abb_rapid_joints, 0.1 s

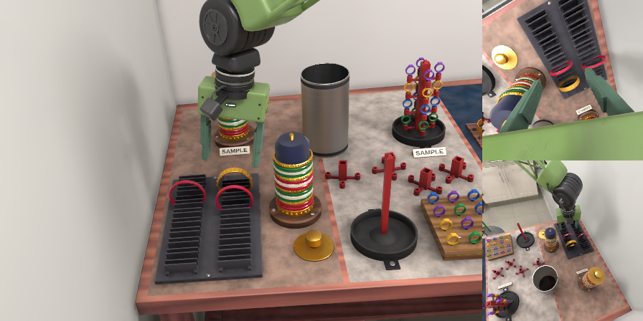R joints 0 45 80 10 50 55, 1003 35 996, 8 14 -99, 87 47 14, 79. Torso joints 630. Base. Camera 464 584 1515, 56 -60 -57, -77 -63 -10
MoveAbsJ [-0.1,45.2,80.3,10.3,50.3,55.4], vmax, fine, tool0;
g_MoveTo 78.5;
Set_torso [630.2];
Set_base [0.0,0.0,0.0];

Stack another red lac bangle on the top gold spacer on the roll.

MoveAbsJ [-2.4,45.8,82.1,-0.8,45.5,60.5], vmax, fine, tool0;
Set_base [0.1,0.1,0.0];
